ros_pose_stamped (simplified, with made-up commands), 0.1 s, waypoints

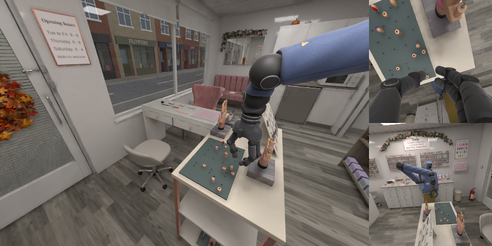R 600 -60 1031, 1 -1 -100, -60 -80 0, 19, tips 0 -22 177, 15 20 178, -15 20 178. Camera 141 27 1412, 83 30 -47, 34 -94 0
pose: {position: {x: 0.6000, y: -0.0602, z: 1.0307}, orientation: {x: 0.949, y: -0.315, z: 0.005, w: 0.001}}
gripper: {position: 0.0194}
thumb: {thumb_x: 0.0000, thumb_y: -0.0216, thumb_z: 0.1768}
index: {index_x: 0.0152, index_y: 0.0204, index_z: 0.1783}
middle: {middle_x: -0.0152, middle_y: 0.0202, middle_z: 0.1782}

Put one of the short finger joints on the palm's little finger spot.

pose: {position: {x: 0.5711, y: -0.0281, z: 0.9975}, orientation: {x: 0.938, y: -0.345, z: -0.001, w: -0.001}}
gripper: {position: 0.0185}
thumb: {thumb_x: 0.0000, thumb_y: -0.0215, thumb_z: 0.1768}
index: {index_x: 0.0152, index_y: 0.0201, index_z: 0.1782}
